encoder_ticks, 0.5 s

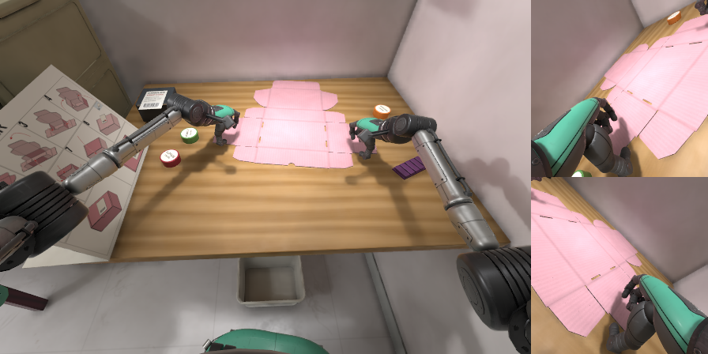R joints 47 15 -21 58 38 -50 -17, 691 -184 26, 15 6 -99, 91 37 16, 31, tips 16 14 111, 16 76 107, 6 44 75, -10 40 67, -21 39 60. L joints 54 34 -50 67 50 -43 6, 676 215 42, 15 -4 -99, -94 30 -16, 32, tips 16 -12 112, 16 -76 107, 6 -43 74, -10 -40 66, -21 -39 59. Torso joints 278. Base. Head 8 45. Camera 118 12 528, 63 10 -77, 15 -99 -1
2580,2222,1804,2704,2479,1483,1852,31,16,14,111,16,76,107,6,44,75,-10,40,67,-21,39,60,2660,2437,1481,2812,2618,1563,2112,32,16,-12,112,16,-76,107,6,-43,74,-10,-40,66,-21,-39,59,278,0,0,2048,2144,2562

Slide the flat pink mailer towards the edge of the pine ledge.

2590,2197,1800,2610,2497,1549,1802,18,16,25,106,18,66,105,6,44,72,-10,40,65,-21,40,58,2646,2385,1473,2712,2626,1632,2062,26,16,-18,107,16,-74,107,6,-43,75,-10,-41,66,-21,-38,59,278,0,0,2048,2143,2561
